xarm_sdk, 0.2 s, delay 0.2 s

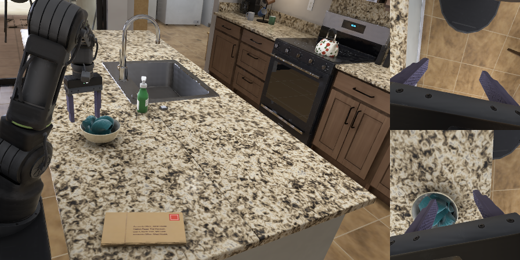R 374 -400 150, -1 0 -100, -15 99 1, 76. L 388 -59 214, 0 0 -100, 0 100 0, 110. Camera -646 -221 697, 74 -46 -49, -46 -88 13
right.set_servo_cartesian([373.8, -399.8, 149.7, 179.7, -0.6, -171.5])
right.set_gripper_position(588)
left.set_servo_cartesian([387.7, -58.6, 214.2, 180.0, 0.0, 179.9])
left.set_gripper_position(850)

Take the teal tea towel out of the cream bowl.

right.set_servo_cartesian([432.6, -426.5, 121.9, 180.2, 0.0, -165.0])
right.set_gripper_position(140)
left.set_servo_cartesian([388.1, -58.9, 214.1, 180.0, 0.0, 180.0])
